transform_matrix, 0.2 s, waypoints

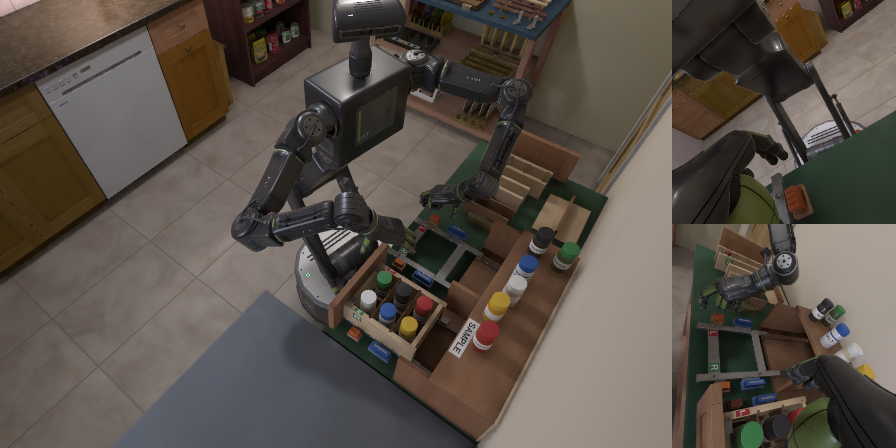R 409 -259 264, 0 1 -100, 48 88 0, 96, tips 15 -12 123, 21 106 124, 4 106 125, -13 107 122, -28 104 102. L 345 72 91, -1 2 -100, 96 27 -1, 82, tips 15 1 124, 24 -94 125, 6 -97 125, -10 -40 66, -21 -39 60. Base. Camera 823 -783 1213, -46 40 -79, 66 75 -1
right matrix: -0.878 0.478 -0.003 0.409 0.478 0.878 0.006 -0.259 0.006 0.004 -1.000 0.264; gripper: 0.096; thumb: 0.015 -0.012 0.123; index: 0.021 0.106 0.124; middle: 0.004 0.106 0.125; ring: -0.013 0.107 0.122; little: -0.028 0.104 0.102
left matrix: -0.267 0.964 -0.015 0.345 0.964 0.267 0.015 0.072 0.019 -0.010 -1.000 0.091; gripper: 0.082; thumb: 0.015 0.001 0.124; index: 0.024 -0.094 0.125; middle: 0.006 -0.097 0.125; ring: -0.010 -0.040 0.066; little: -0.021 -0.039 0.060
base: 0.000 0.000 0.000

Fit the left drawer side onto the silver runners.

right matrix: -0.879 0.478 -0.003 0.408 0.478 0.879 0.004 -0.258 0.005 0.002 -1.000 0.264
left matrix: -0.382 0.924 -0.012 0.348 0.924 0.382 0.021 0.105 0.024 -0.003 -1.000 0.095; gripper: 0.063; thumb: 0.015 -0.011 0.124; index: 0.024 -0.082 0.125; middle: 0.006 -0.084 0.125
